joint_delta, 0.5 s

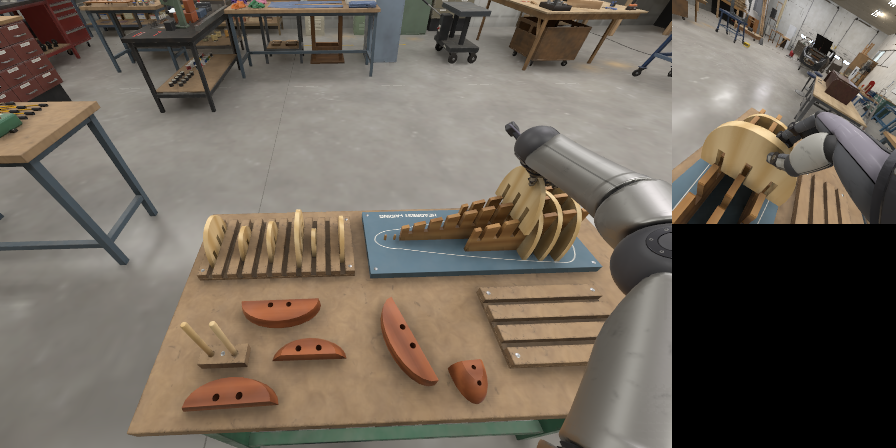R joints 117 44 40 52 -106 -64 111, 637 -503 248, 39 -14 -91, -4 -99 14, 7, tips 13 29 104, 20 48 106, 5 48 105, -8 36 46. Torso joints 835. Base. Camera 132 -6 648, 69 -2 -72, -3 -100 0

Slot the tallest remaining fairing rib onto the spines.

R487499495502498510516493t501517494i499490496m500492496r500500500 B500500500
